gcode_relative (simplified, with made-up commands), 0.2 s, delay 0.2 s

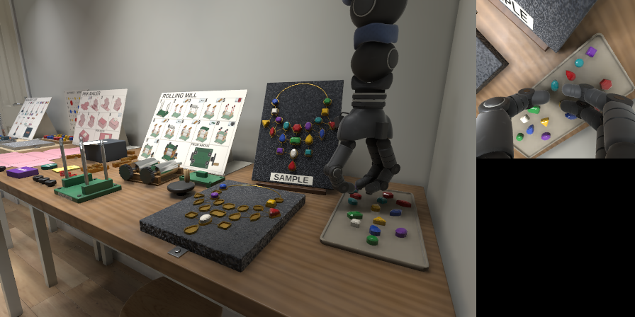R -84 -903 36, 3 -1 -100, -27 -96 0, 18, tips 0 -21 159, 15 19 160, -15 19 160. Base. Camera -388 -424 228, 84 -50 -23, -51 -86 -1

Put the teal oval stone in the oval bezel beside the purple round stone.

G91 G1 X1.3 Y0.8 Z-8.3 A-0.2 B-0.4 C-0.5 S17.4
